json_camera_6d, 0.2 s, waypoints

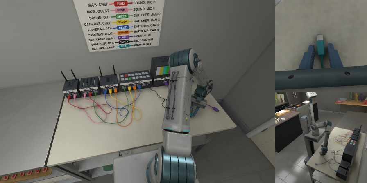R 374 153 837, -19 89 41, -89 -33 31, 27. Base. Camera 737, 0 -67 -74
{"arm": {"position": [0.374, 0.153, 0.837], "rotation": [-0.411, 0.309, -0.858, -0.893, -0.329, 0.309], "gripper": 0.027}, "base": [0.000, 0.000, 0.000]}

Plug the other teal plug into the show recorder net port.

{"arm": {"position": [0.374, 0.153, 0.837], "rotation": [-0.411, 0.309, -0.858, -0.893, -0.329, 0.309], "gripper": 0.000}, "base": [0.000, 0.000, 0.000]}
